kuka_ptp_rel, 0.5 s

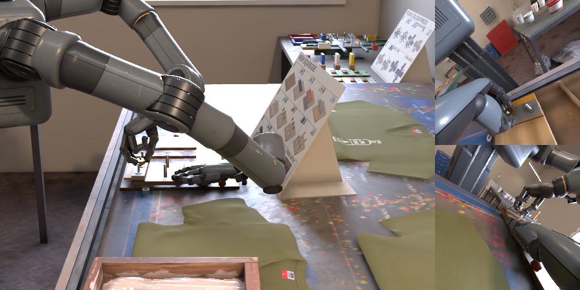R joints 61 46 -96 61 -29 73 54, 480 -104 -23, -17 25 -95, -53 79 30, 28, tips 58 103 74, 33 142 97, 6 153 101, -22 144 97. L joints 93 39 -114 93 -47 74 44, 360 44 56, -1 -1 -100, 99 -12 -1, 14, tips 17 -31 123, 25 -62 124, 6 -63 124, -13 -40 59. Torso joints 693. Base. Camera -84 -1615 657, 35 88 -32, 93 -37 0

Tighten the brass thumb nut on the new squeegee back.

R: PTP_REL {A1 -0.13, A2 -0.28, A3 -0.05, A4 -0.39, A5 0.04, A6 0.02, A7 -0.18}
R: GRIP(25.7)
R: SET_index({index_x 0.1, index_y 2.2, index_z -4.3})
L: PTP_REL {A1 8.22, A2 -13.00, A3 0.24, A4 3.57, A5 -22.93, A6 10.76, A7 -35.99}
L: GRIP(0.0)
SET_torso({t1 1.9})
